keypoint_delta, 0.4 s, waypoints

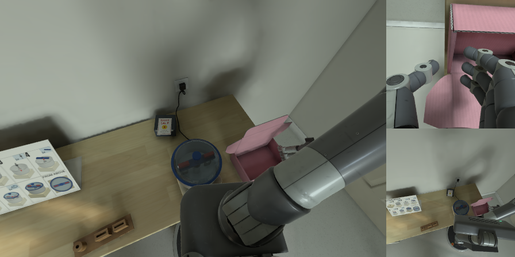R 475 781 374, -25 86 45, -92 -5 -40, 41, tips 0 -34 175, 30 31 178, 0 31 178, -30 32 178. Base. Head -4 57. Camera 901, 0 84 55, 100 0 0

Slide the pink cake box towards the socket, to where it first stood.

R491533517473499489526502511t500516501i500484500m500485500r500486500 B500500500
